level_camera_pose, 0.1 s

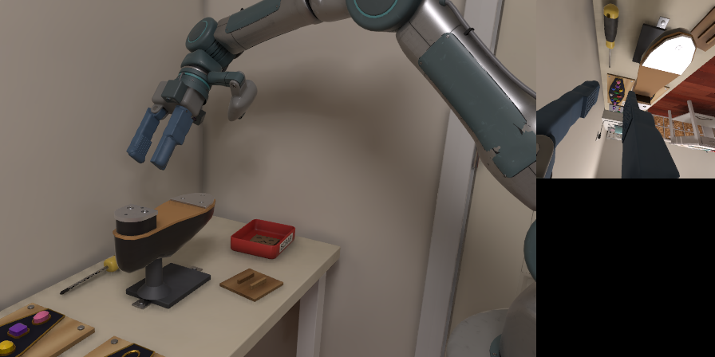R -180 229 857, -31 77 -56, 85 -4 -52, 41. Camera 438, 1 28 96, 100 -4 0
R455557464469577444585496448041

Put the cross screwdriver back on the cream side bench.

R455557464469576443586496448041
